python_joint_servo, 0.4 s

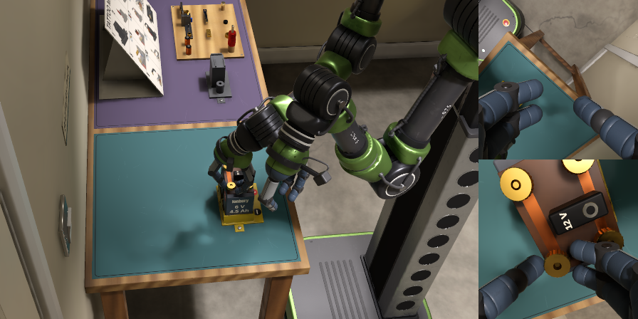R joints -44 13 81 -35 -77 -115, 483 80 128, -2 0 -100, -95 31 2, 21, tips 0 -20 145, 12 18 146, -12 19 146. L joints 15 11 139 -17 -111 -167, 440 349 413, 0 0 -100, 77 64 0, 25, tips 0 21 145, 12 -21 147, -12 -20 147. Torso joints 829. Base. Camera 677 1080 1365, -14 -65 -75, -99 14 6
right.servo_j([-0.762, 0.228, 1.420, -0.613, -1.336, -2.011])
right.gripper.move(0.021)
right.move_thumb(0.000, -0.020, 0.145)
right.move_index(0.012, 0.018, 0.146)
right.move_middle(-0.012, 0.019, 0.146)
left.servo_j([0.265, 0.192, 2.424, -0.289, -1.946, -2.915])
left.gripper.move(0.025)
left.move_thumb(0.000, 0.021, 0.145)
left.move_index(0.012, -0.021, 0.147)
left.move_middle(-0.012, -0.020, 0.147)
torso.move(0.829)
base.move(0.000, 0.000, 0.000)

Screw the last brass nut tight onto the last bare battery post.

right.servo_j([-0.743, 0.187, 1.475, -0.530, -1.196, -2.242])
right.gripper.move(0.000)
right.move_thumb(0.000, 0.000, 0.137)
right.move_index(0.012, 0.004, 0.141)
right.move_middle(-0.012, 0.004, 0.142)
left.servo_j([0.266, 0.192, 2.423, -0.289, -1.945, -2.915])
left.move_thumb(0.000, 0.021, 0.146)
left.move_index(0.012, -0.020, 0.147)
